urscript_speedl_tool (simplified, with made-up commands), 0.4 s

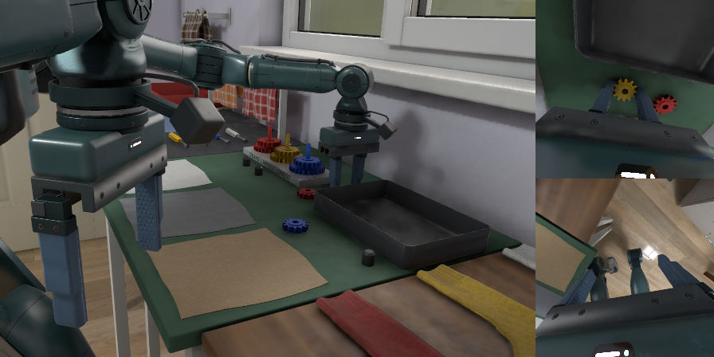R -118 197 346, 0 100 0, -23 0 -97, 110. L 164 312 889, 0 100 0, -90 0 -44, 39. Base. Camera 327, 1 32 95, 100 -3 0

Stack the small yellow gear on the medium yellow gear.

right: speedl(in_tool([0.000, 0.000, 0.000, 0.00, 0.00, 0.00]), a=5)
right: rq_move(0)
left: speedl(in_tool([0.000, 0.000, -0.069, 0.00, 0.00, 0.00]), a=5)
left: rq_move(193)
set_base([0.000, 0.000, 0.000])
